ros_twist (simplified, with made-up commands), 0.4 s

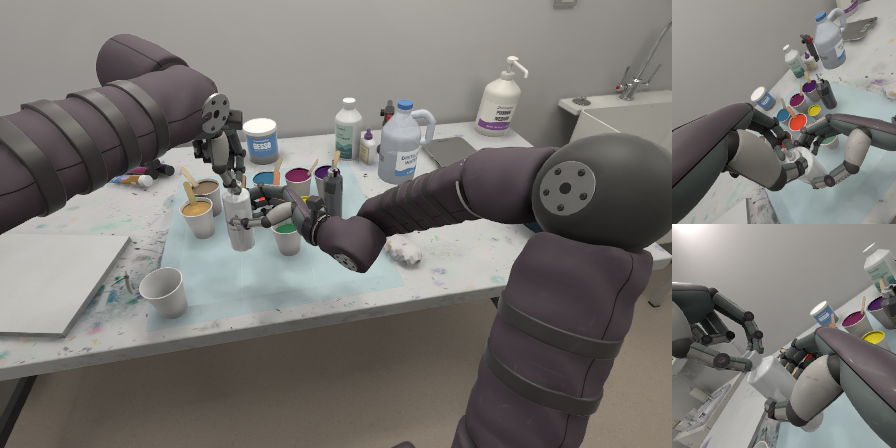R 600 -54 203, 37 92 -14, 93 -37 6, 43, tips 15 11 139, 21 69 140, 4 69 140, -12 68 136, -27 66 121. L 601 -48 267, 0 -1 -100, -88 47 0, 13, tips 31 -28 139, 23 -60 141, 5 -53 137, -9 -37 58, -23 -35 52. Camera 51 -32 625, 69 -28 -66, -38 -93 0

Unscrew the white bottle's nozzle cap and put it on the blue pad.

right_twist: {linear: {x: 0.000, y: 0.000, z: 0.000}, angular: {x: 0.00, y: 0.00, z: 0.00}}
right_gripper: {position: 0.028}
right_thumb: {thumb_x: 0.000, thumb_y: -0.018, thumb_z: 0.005}
right_index: {index_x: 0.000, index_y: 0.007, index_z: 0.005}
right_middle: {middle_x: 0.000, middle_y: 0.005, middle_z: 0.002}
right_ring: {ring_x: 0.000, ring_y: 0.000, ring_z: 0.000}
right_little: {little_x: 0.000, little_y: 0.000, little_z: 0.000}
left_twist: {linear: {x: 0.001, y: -0.001, z: -0.001}, angular: {x: 0.02, y: 0.01, z: 1.77}}
left_gripper: {position: 0.003}
left_thumb: {thumb_x: -0.013, thumb_y: 0.013, thumb_z: 0.004}
left_index: {index_x: 0.003, index_y: -0.006, index_z: 0.000}
left_middle: {middle_x: -0.002, middle_y: -0.003, middle_z: 0.003}
left_ring: {ring_x: 0.000, ring_y: 0.000, ring_z: 0.000}
left_little: {little_x: 0.000, little_y: 0.000, little_z: 0.000}
